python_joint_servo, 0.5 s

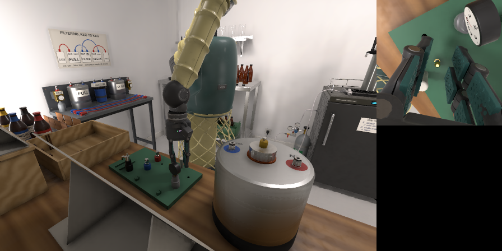R joints 135 -10 -29 119 65 -30 115, 642 -395 878, 12 -2 -99, -14 -99 0, 28. Torso joints 609. Camera 1137 -520 1219, -88 28 -38, 31 95 -1
arm.servo_j([2.349, -0.172, -0.499, 2.078, 1.141, -0.525, 2.002])
arm.gripper.move(0.028)
torso.move(0.609)

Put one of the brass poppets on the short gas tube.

arm.servo_j([2.336, -0.167, -0.495, 2.072, 1.138, -0.522, 1.996])
